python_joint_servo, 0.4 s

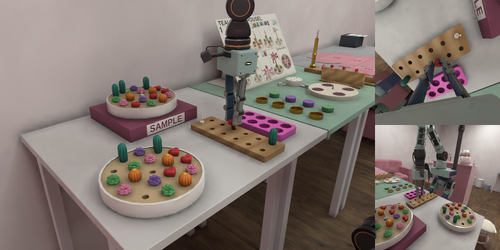R joints 4 43 29 106 -30 39 -33, 487 157 59, -1 1 -100, 97 -25 -1, 23. Torso joints 333. Camera 3 754 377, 68 -60 -41, -67 -74 -2
arm.servo_j([0.065, 0.751, 0.504, 1.843, -0.528, 0.686, -0.573])
arm.gripper.move(0.023)
torso.move(0.333)

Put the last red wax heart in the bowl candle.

arm.servo_j([-0.086, 0.700, 0.542, 1.788, -0.472, 0.789, -0.451])
arm.gripper.move(0.019)
